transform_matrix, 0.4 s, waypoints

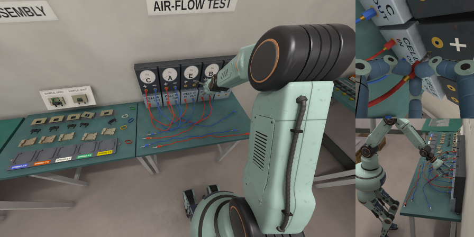R 631 -107 164, 68 -13 -72, 37 -80 48, 9, tips 0 -14 133, 8 4 131, -13 8 133. Base. Head -10 54. Camera 46 197 693, 58 -10 -81, -17 -98 0
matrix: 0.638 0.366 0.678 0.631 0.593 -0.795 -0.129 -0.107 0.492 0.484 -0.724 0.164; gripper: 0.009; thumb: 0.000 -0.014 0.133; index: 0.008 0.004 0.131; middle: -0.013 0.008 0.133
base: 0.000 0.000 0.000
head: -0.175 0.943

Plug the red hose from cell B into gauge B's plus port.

matrix: 0.635 0.363 0.682 0.634 0.594 -0.794 -0.131 -0.108 0.494 0.488 -0.720 0.164; gripper: 0.000; thumb: 0.000 -0.006 0.127; index: 0.008 0.004 0.132; middle: -0.006 -0.001 0.126
head: -0.177 0.940
